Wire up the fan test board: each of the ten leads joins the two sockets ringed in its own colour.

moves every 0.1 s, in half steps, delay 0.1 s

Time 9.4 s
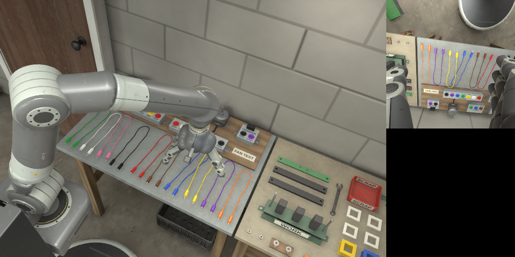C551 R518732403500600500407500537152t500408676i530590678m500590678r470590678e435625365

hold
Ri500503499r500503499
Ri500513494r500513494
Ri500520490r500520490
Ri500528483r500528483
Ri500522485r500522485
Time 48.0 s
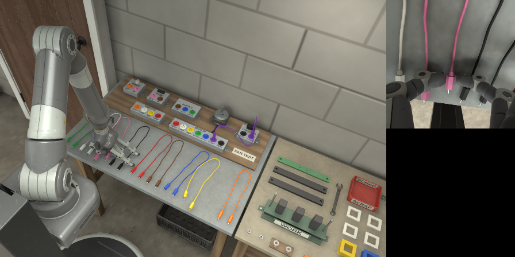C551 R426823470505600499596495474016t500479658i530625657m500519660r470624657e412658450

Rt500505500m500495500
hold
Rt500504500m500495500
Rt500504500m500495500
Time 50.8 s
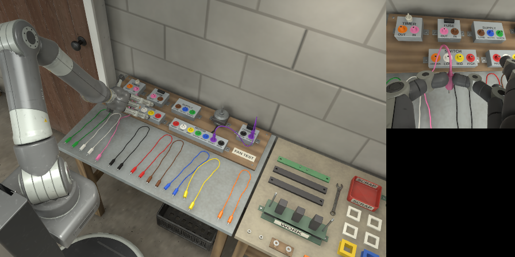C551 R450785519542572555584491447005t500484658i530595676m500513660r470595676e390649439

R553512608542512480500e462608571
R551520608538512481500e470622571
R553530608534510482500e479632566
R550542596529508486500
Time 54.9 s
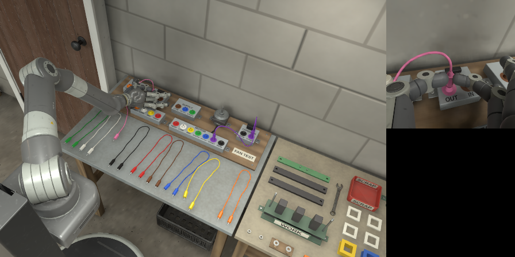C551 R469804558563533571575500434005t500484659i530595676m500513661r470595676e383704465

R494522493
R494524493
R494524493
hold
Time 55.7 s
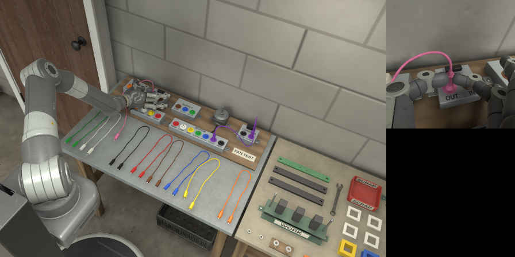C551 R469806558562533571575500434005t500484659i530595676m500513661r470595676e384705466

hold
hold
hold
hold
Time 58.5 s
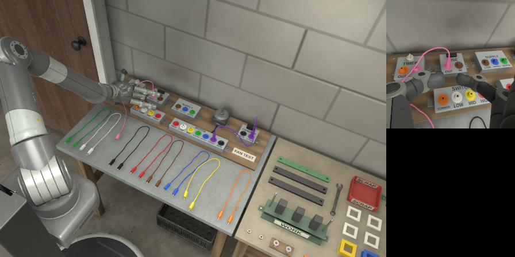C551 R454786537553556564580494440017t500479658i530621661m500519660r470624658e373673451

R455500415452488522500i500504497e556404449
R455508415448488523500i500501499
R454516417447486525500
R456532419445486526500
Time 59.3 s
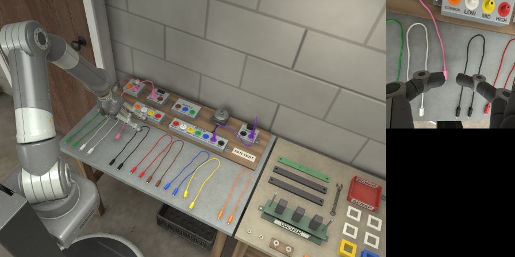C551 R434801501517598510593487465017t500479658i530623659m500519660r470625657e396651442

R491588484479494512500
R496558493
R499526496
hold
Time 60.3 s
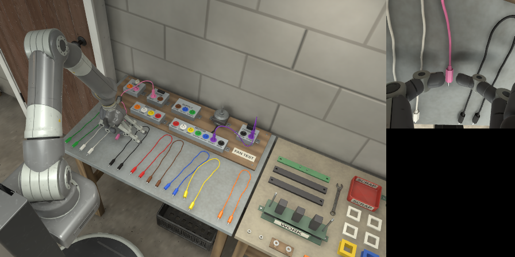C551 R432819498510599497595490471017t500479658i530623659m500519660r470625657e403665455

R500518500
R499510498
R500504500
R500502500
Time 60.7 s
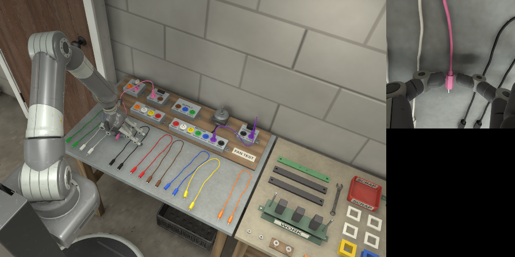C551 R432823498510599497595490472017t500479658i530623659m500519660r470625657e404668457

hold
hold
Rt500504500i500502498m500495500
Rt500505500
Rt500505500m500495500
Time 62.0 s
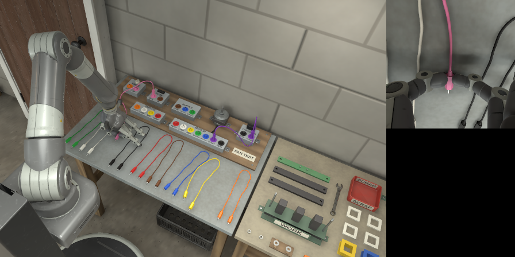C551 R432823498510599497595490472006t500483658i530619662m500512660r470620661e404668457

Rr500496503
R500494500i500496503
R500486500
R500482500
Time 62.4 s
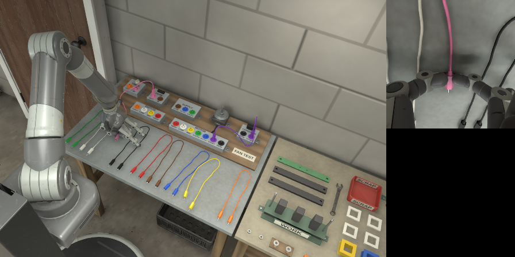C551 R432823498510599497595490472005t500483658i530618662m500512660r470615665e404668456

R502478499t500504498i500497503m500494497r500498501
R503458503502500501500i500496503m500493496r500496502
R503432512510502506500t500505497i500495503m500492496r500496503
R507408525522506512500t500506497i500498501r500496503
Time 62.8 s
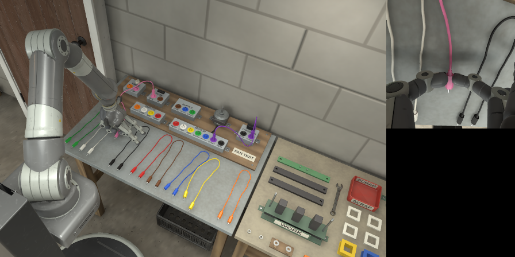C551 R433817498509600498595490472005t500484658i530613666m500512660r470612666e404663453

R511396540534508517500i500497502m500491495r500496503
R515402562542508517500t500507497i500495503m500490495r500495503
R518418580546506510500t500507496m500489494r500495503
R518442586545504498500i500495503m500488494r500495503
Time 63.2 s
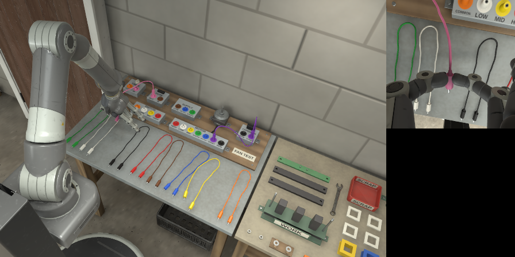C551 R434796508500598521594507467005t500484658i530609669m500512660r470608670e417647440

R514464587544502488500t500508496i500495503m500487493r500495503
R510480580543504482500t500508495i500494503r500495502
R510490574540508478500t500509495m500486492r500496502
R510496572537512475500i500495502m500485491r500496502
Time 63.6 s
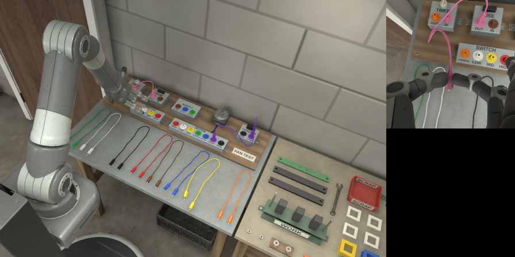C551 R438786527508586551594511468005t500484658i530602673m500512661r470602673e427645436

R509502574534518474500i500496502r500496502
R507506577534526474500
R509508574532532474500
R507510571528536475500i500498501r500498501
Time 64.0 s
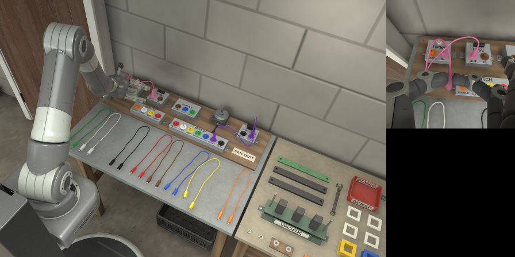C551 R442785543530567568590503457004t500484658i530597675m500512660r470597675e420654446

R506514567527536478500
R506522565524536481500
R510528564520536482500e447612554
R510540564518532482500
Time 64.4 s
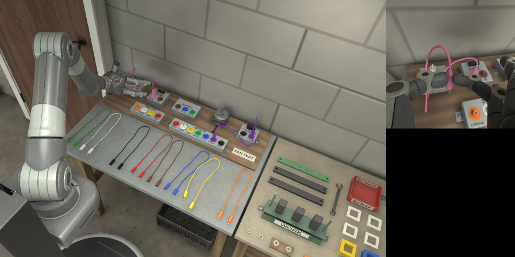C551 R445787558557547567576500435004t500484658i530595676m500512660r470595676e405671458

R510554557515526485500
R509558539508514492500
R506552521503504497500
R504530507
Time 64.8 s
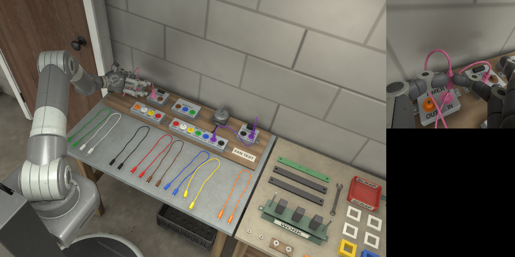C551 R448797570573535558562499422004t500484658i530595676m500512660r470595676e399696467

R501512502
hold
hold
hold
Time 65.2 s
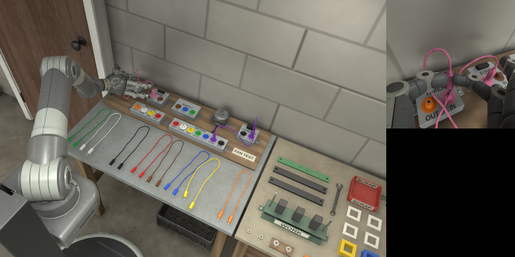C551 R448801571573534559562500422004t500484658i530595676m500512660r470595676e399700468

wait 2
R500496500
R497484503
R493470506
R494462508
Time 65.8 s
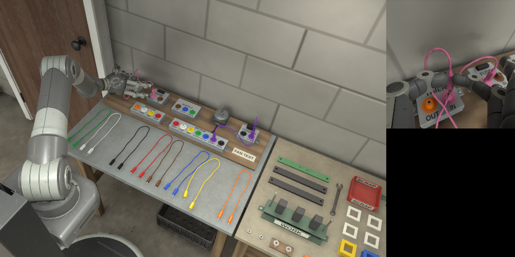C551 R448799571573534559563500422004t500484658i530595676m500512660r470595676e399699468

R496462507
R494462508
R493466506
R497478505
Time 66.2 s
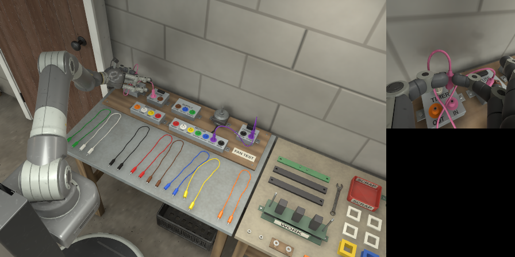C551 R447791573573534559563500422004t500484658i530595676m500512660r470595676e399693467

R501492502
hold
hold
hold
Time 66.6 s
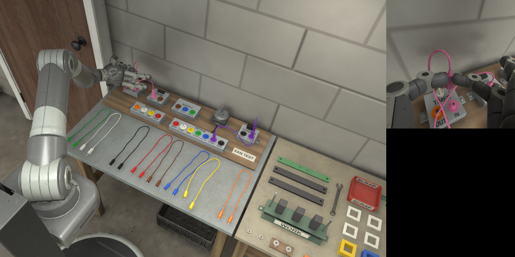C551 R446788574573534559563500422004t500484658i530595676m500512660r470595676e400692466

R500514500
R501528502
R500536500
R501532498
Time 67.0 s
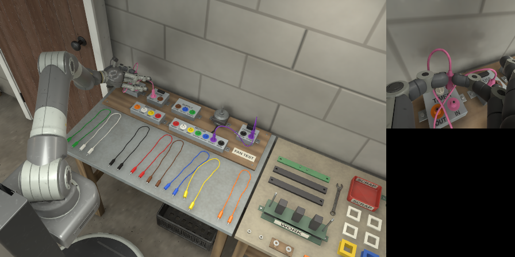C551 R446792574573534559562500422004t500484658i530595676m500512660r470595676e399694467

R503530489
R503526482
R508522475
R510516468
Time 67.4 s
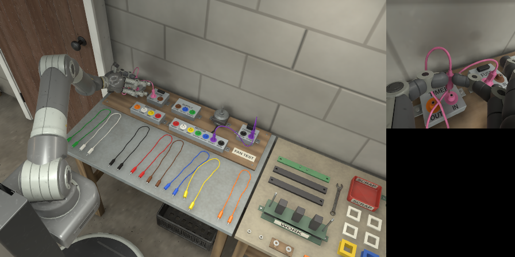C551 R447799571573534559563500422004t500484658i530595676m500512660r470595676e399698468

R513512463
R513508463
R514506467
R511504472
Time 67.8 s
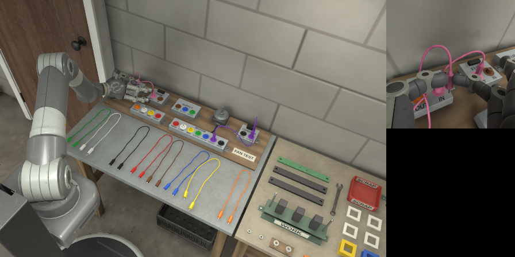C551 R449801563573534559563500422004t500484658i530595676m500512660r470595676e398696467

R505502482
R501500496
R497498513
R494498529
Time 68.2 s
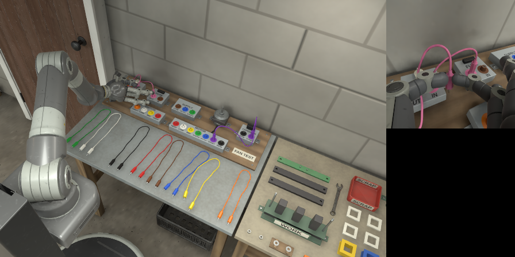C551 R450801561573534559563500422004t500484658i530595676m500512660r470595676e398694467

R493498533
R495498533
R495496528
R493498521
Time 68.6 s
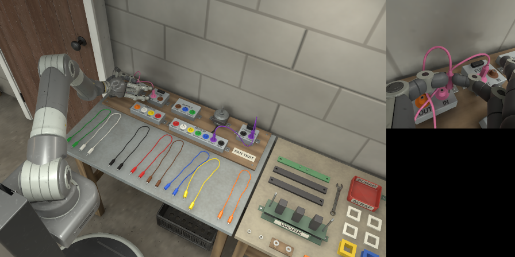C551 R449801568573534559562500422004t500484658i530595676m500512660r470595676e398698468

R496498514
R498498509
hold
R501500502
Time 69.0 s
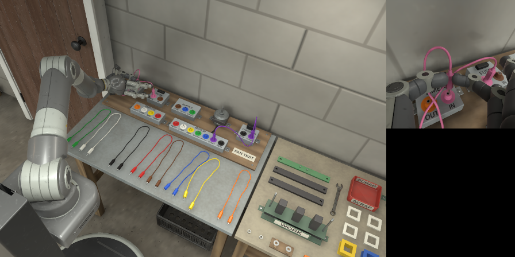C551 R448801571573534559562500422004t500484658i530595676m500512660r470595676e399700468

hold
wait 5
R501504502
R501510502
R501512502
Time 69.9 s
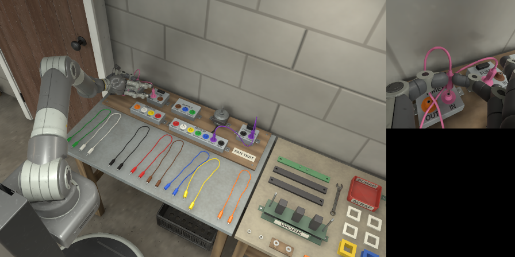C551 R448801571573534559563500422004t500484658i530595676m500512660r470595676e399701468

R500510500
R500506500
R500504500
R497504497
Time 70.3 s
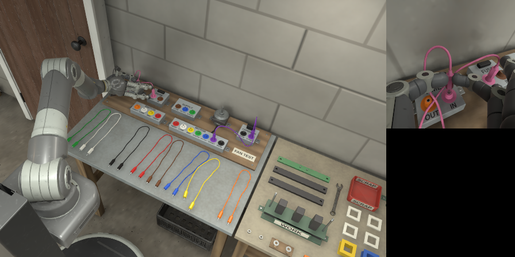C551 R448803571573534559563500422004t500484658i530595676m500512660r470595676e399703468

R492504494
R490502493
R489502491
R489502489
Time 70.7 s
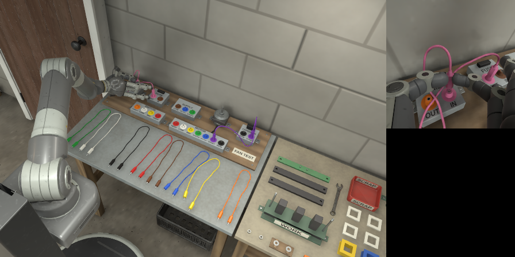C551 R448803571573534559563500422005t500484658i530595676m500512661r470595676e398702468

R489502491
R492502494
R495502495
hold
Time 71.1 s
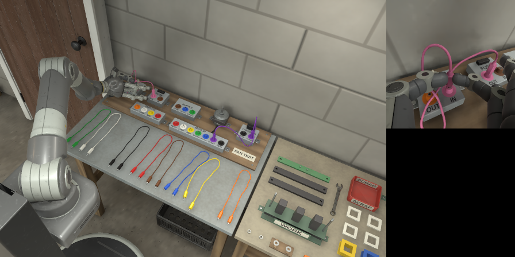C551 R446803569573534559563500422005t500484659i530595676m500512661r470595676e397701468

hold
hold
hold
hold
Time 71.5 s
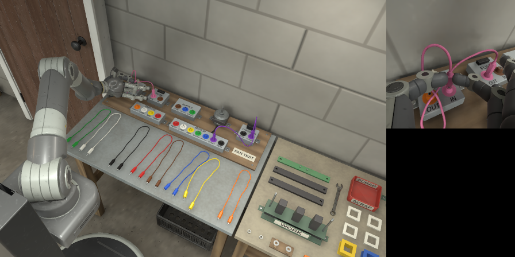C551 R446803569573534559563500422006t500483659i530595676m500512661r470595676e397701468

R495504497
R495504495t500515490i500502499m500478485r500502499
R495506495t500520486i500501499m500470478
R495508495t500521486m500469476r500501500
R495512495i500499500m500468476r500499500
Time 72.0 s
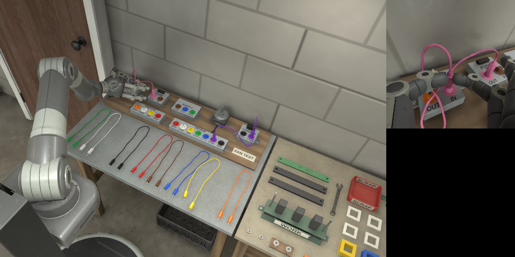C551 R446803569573534559563500422005t500484659i530596675m500512661r470596675e397702468

R495514495i500499501
R495514495
R495516495
R495518495
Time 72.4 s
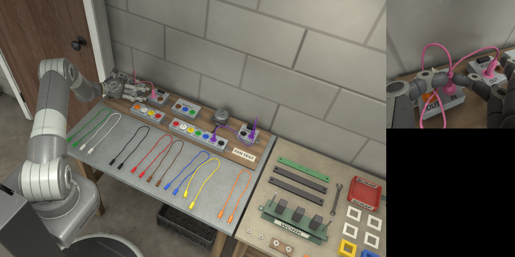C551 R446805569574533559562500422005t500484659i530596676m500512662r470595676e397703468

R495520495
R494520493
R494518493
hold
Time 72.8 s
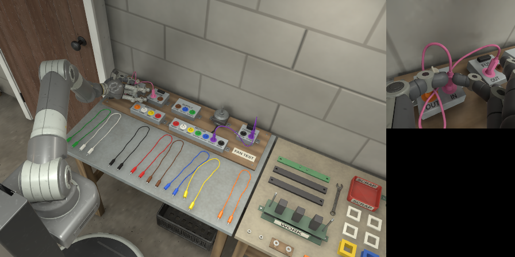C551 R446806569574533559563500422005t500484659i530595676m500512662r470595676e397705468

hold
R494514493
R494510493
R494508493
hold
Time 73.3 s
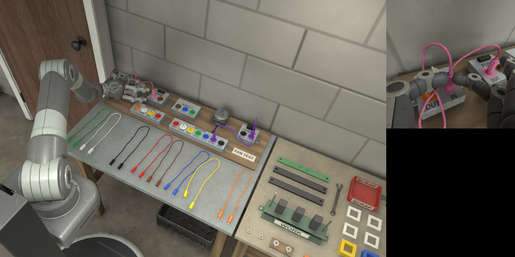C551 R446806569574533559563500422005t500484659i530595676m500512662r470595676e397704468

hold
R497504497t500519487i500502499m500471478r500502499
R498502499t500509493i500514492m500485488r500512494
R498500499t500497497i500520488m500502496r500522487
Rt500492499i500521487m500509498r500521487
Rt500492499i500519487m500510499r500515489
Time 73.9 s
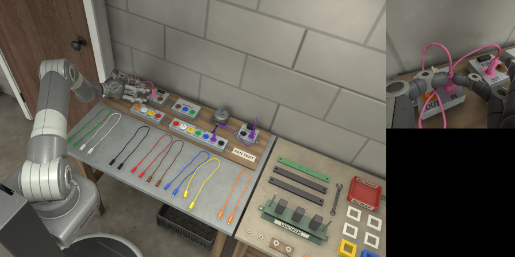C551 R446806569573534559563500422006t500483658i530606670m500513661r470606670e397704468

R497498497r500510492
R492492494t500497500m500503501r500507494
R484478486t500499500r500506495
R470450475
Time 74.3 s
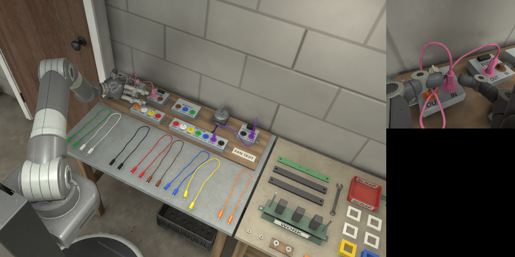C551 R445805569573534559563500422022t500476657i530624658m500522660r470622659e397703468

R459430466498500501500r500501499
R449424450489496505500t500501501
R440432434478492510500
R431450418471488514500e517380450
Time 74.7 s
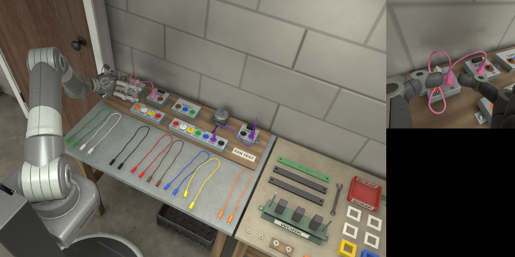C551 R436792561571538559564498423023t500476658i530624658m500522660r470624656e393686463

R426472407466486518500
R423486403462484519500
R422494401458482520500
R425500405457480523500
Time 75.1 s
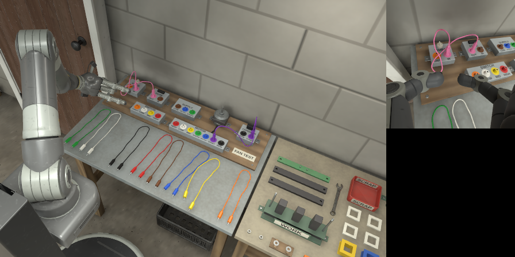C551 R419785542559559555573490433022t500477658i530624658m500522660r470624656e396662452

R428502408457480523500
R429506412457482523500
R429512412457482523500
R429522412457482523500
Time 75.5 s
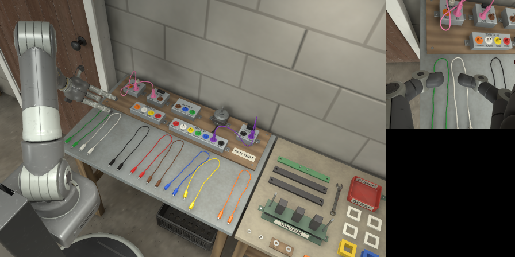C551 R403786521540582540584483449022t500477658i530624658m500522660r470624656e403649442

R427532410457480523500e552506508
R428550412458480522500e551526525
R434566419460482522500
R447584436464486519500
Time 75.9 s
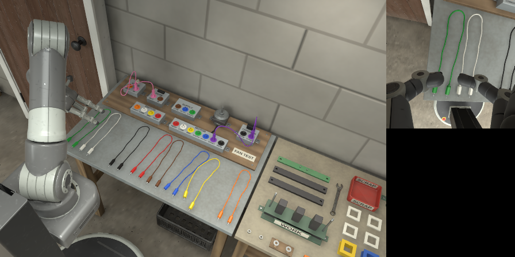C551 R387793501522596517593484467022t500477658i530624658m500522660r470624656e413650443

R462596453471488516500
R477590471482492511500
R490570486
R496540495499500502500
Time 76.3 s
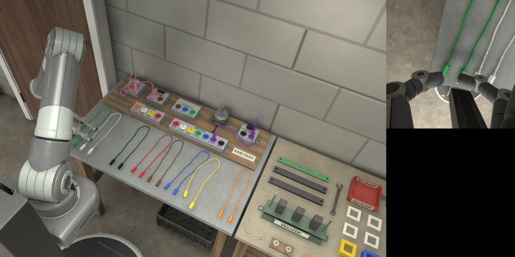C551 R377812490511599499597489478022t500477658i530624658m500522660r470624656e417665455

hold
hold
hold
R500512500500498500500
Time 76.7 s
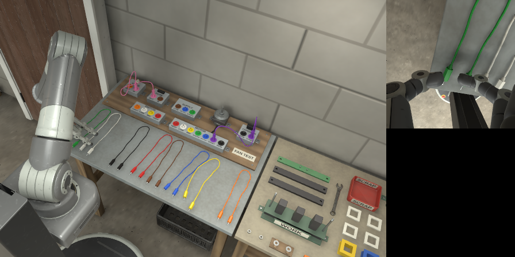C551 R377818489510599498597490478022t500477658i530624658m500522660r470624656e417669457

R500524500500496500500
R500524500
R498518501
R498510499
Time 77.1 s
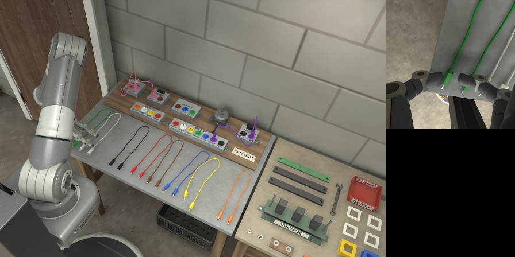C551 R377821489510599498597490480022t500477658i530624658m500522660r470624656e416671459

R500506500
hold
hold
hold
